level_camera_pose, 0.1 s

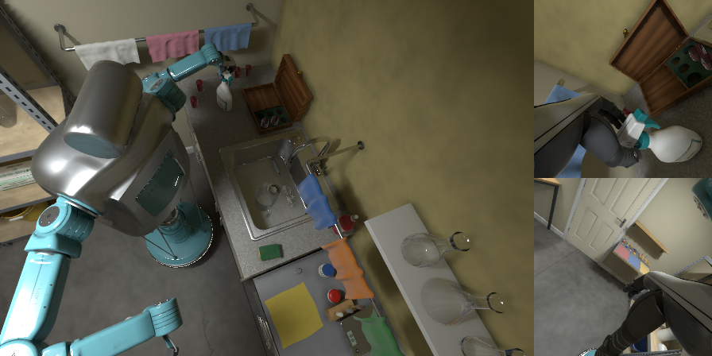R -234 946 -91, 0 100 0, -98 0 -21, 96, tips 15 -12 123, 21 106 124, 4 106 125. L -60 1021 1013, -17 97 19, -74 0 -67, 48, tips 15 -15 124, 21 -78 125, 4 -78 126. Base. Camera 1278, 14 91 40, 99 -15 0
R441737227500600500402500479096t500500500i500500500m500500500 L485755503483597519426500433048t500500500i500500500m500500500 B500500500

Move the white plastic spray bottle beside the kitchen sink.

L485755503483597519426500433040t500495500i500505500m500505500
